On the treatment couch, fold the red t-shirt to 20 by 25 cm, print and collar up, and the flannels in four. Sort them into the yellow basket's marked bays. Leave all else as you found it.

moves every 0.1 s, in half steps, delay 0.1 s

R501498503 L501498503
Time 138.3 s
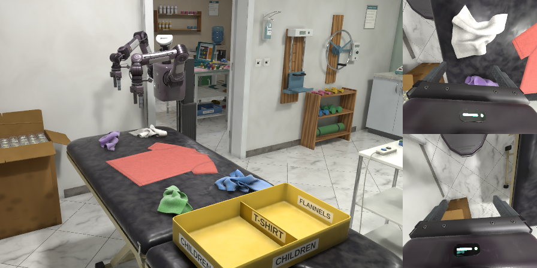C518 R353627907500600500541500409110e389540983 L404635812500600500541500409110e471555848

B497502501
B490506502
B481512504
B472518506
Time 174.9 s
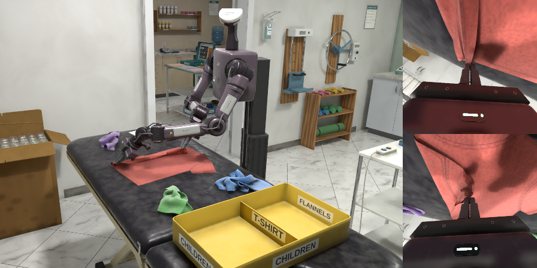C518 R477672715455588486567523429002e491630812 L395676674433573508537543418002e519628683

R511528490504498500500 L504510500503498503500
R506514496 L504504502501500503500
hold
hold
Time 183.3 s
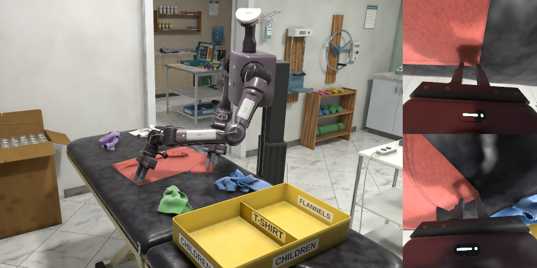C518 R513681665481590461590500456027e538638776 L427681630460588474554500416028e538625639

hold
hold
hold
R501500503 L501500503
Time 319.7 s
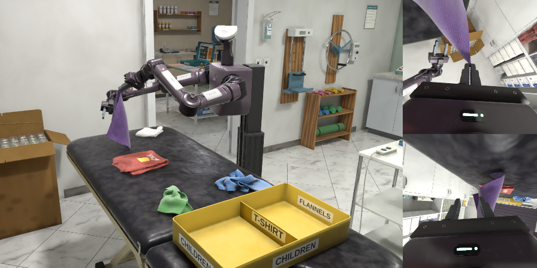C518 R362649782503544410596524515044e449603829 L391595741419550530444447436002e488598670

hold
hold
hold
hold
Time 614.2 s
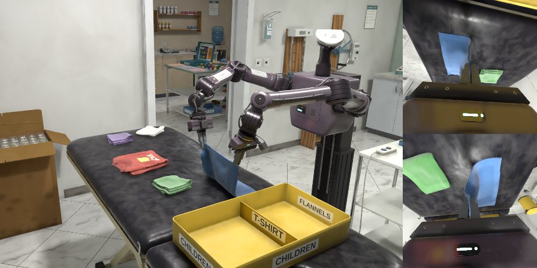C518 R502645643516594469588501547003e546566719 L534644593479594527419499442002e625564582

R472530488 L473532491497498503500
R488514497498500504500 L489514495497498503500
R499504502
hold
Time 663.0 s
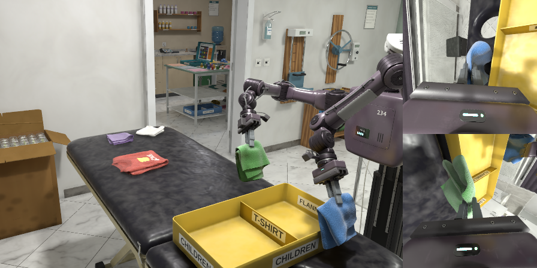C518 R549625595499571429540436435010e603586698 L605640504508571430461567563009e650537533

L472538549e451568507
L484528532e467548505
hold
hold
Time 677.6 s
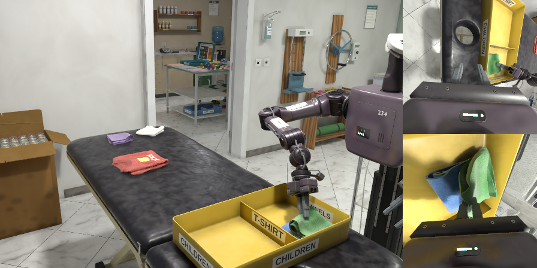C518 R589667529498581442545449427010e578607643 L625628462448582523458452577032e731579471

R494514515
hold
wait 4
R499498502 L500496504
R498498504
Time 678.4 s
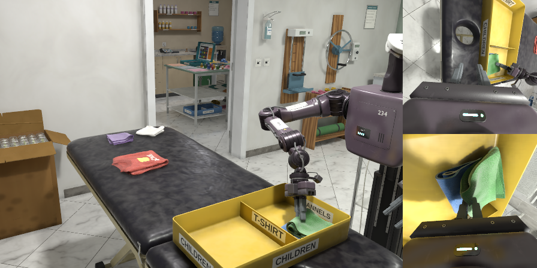C518 R587670531496583445546452425010e578607644 L625628462448582523458452577032e731579471

L500498504
hold
R501498503
hold
R498498506501502503500
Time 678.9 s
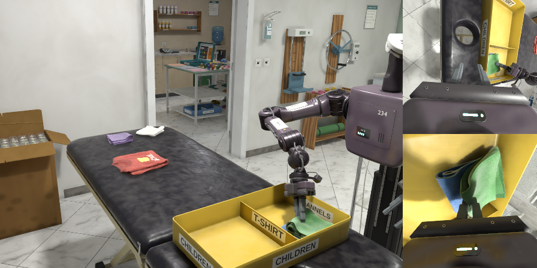C518 R587669531497583445546452425010e578607644 L624628463448582523458452577032e731579471

R496500509501506503500
R493502512504510502500
R490502513504512502500
R489502515503514503500
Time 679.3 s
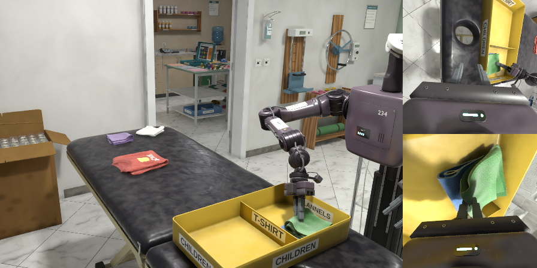C518 R586670533493584446543454422010e578607644 L624628463448582523458452577032e731579471

R491502516505514504500
R493500512504510502500
R496500509502508501500
hold
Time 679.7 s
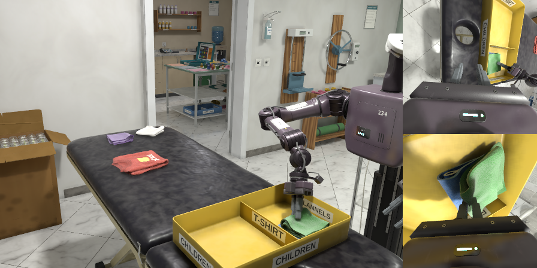C518 R584670535487585449537456418009e578607644 L624628463448582523458452577032e731579471

hold
hold
hold
hold
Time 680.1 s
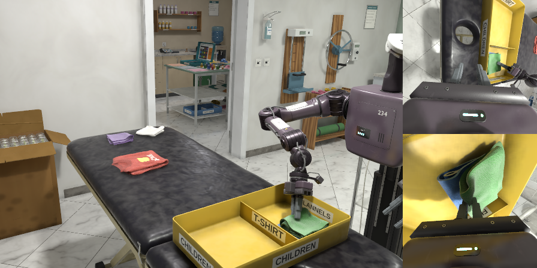C518 R583671535486585449536456417009e578607644 L624628463448582523458452577032e731579471

hold
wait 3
R499498502500500500522
hold
hold
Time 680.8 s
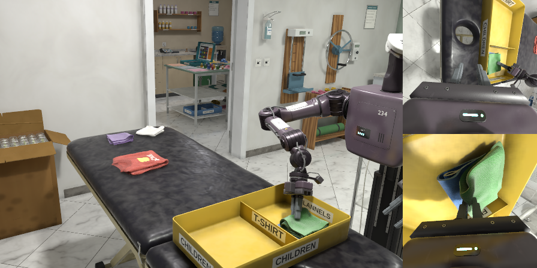C518 R583670535486585449536456417009e578607644 L624628463448582523458452577032e731579471

hold
hold
hold
hold
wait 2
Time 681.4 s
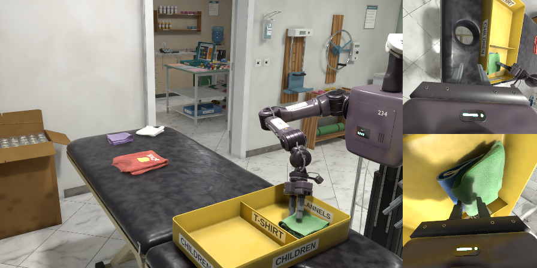C518 R583670535486585449536457417031e578607644 L624628463448582523458452577032e731579471

hold
R503494508 L499498508503492499500
R503488512 L495500511506484496500
R504480515 L493502517510476491500
R505476518 L491502520513472490500
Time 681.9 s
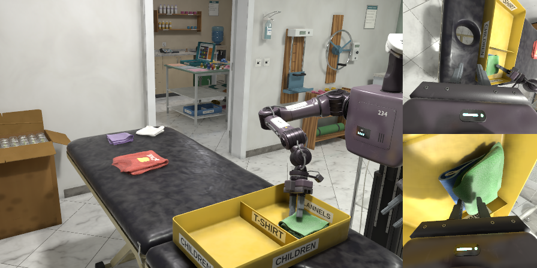C518 R584669536486585449536457417031e578607645 L624628464448583522450450571032e731579471

R505476518 L491502522515470491500
R505476518 L490502524516468489503
R506474516e498484506 L487502525516468489500
R504474515e497480503 L486502527515470491500
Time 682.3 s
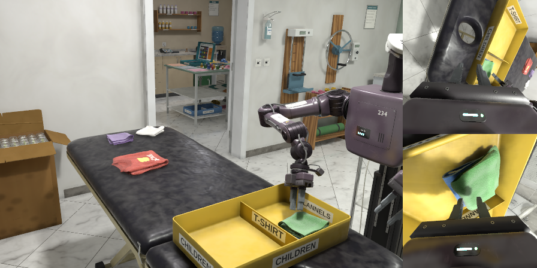C518 R585664540486585449536456417031e578605648 L621629468450584519432448551032e729577471

R503474512502500501500 L487502529515470491500
R505474513 L487502531514468488500
R505474513503498503500 L483502534514468488500
R503474514505496504500 L482502536515470491500
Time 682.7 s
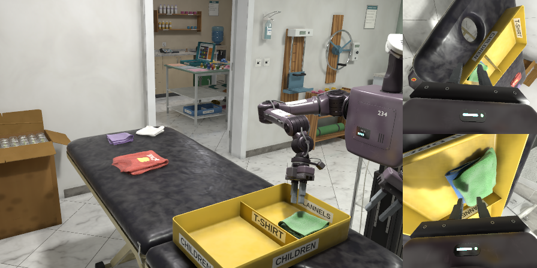C518 R586658542485585450536458417031e577601649 L618630474452586517418450527035e726575470

R503472512505496504500 L482502536515470491500
R504472511505496504503 L482502538515468491503e468474499
R502474510506496507500 L481502540516468489500e466474498
R500474511506496507500 L481502540516468489504
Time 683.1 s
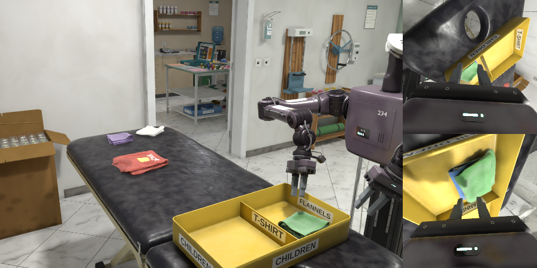C518 R586652544484587453540462417031e577597648 L613631482455588516411454501035e720572470

R496474509505496504500 L478502541515470491500
R491472507505496504505e495470496 L477502543515470491500
R483470504505496504500e495456496 L479502543516468489500
R476470500505496504500e496458494 L478504545516468489500
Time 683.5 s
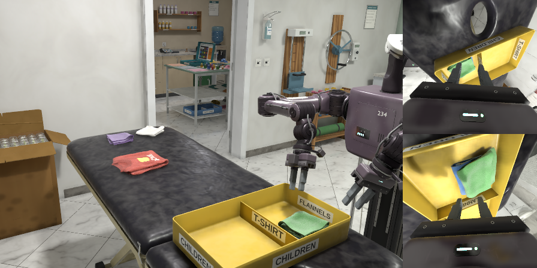C518 R584647546481588456544467417036e576592646 L608632490458589516411463474039e713569469

R470470498505496504500e499462491 L476504546515470491500
R467474497505498504503e500466489 L476504546515470491504
R461474494505498504500e500476489 L477504549516468489500
R460476492505496504500e500482489 L474504550516468489505
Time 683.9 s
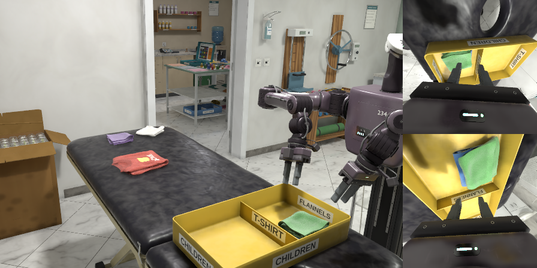C518 R577641544480589459547472416039e576583645 L603633500461591517417474450039e703565470

R459484489505496504500 L473506552515468491500
R458490486505496504504 L471506553515468491506
R454494485504496506500 L472508555516470489500
R451498481 L471510557515470491500
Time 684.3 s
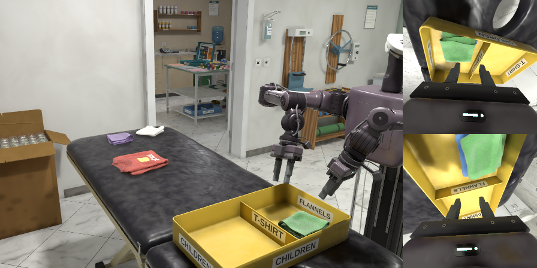C518 R568638541478590461551476417043e576580641 L596635511464592518431487429045e692564472

R447502477503498503500 L468512560515468491500e439496520
R440506472505496504504 L466512564516468489503
R434506465504496506500 L465514566516470489500
R431510464504498506500 L465518566515470491500
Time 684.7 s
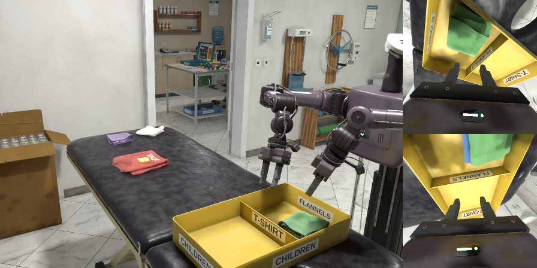C518 R555639535477590464553481418047e576579635 L589638525467592520449501414048e679563476

R433512463503498503500e509494439 L467516562512472492500
R439512465503498503500 L470514559512474492500
R449508472 L477512549511480494500
R463508480501498503503 L482508536508486497503
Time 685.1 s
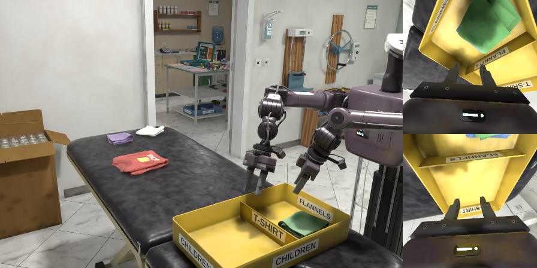C518 R540642527475591466555484418047e578578623 L581642538469592523469513406048e666566482

R481504489 L491502520503492499500
hold
R504498502499502502500 L504498502
hold
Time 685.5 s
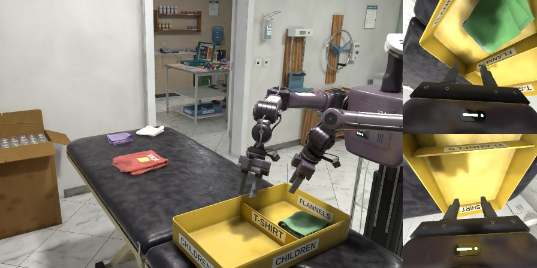C518 R536643525475591466556485419050e579579618 L579642541469592523474515405051e662567484

hold
hold
hold
hold
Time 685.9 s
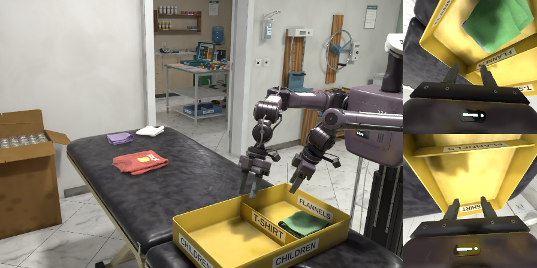C518 R536643525474590466555485418050e579579618 L579643541469592523473515405051e662567484

L503500499
R504498502
L503498499
hold
hold
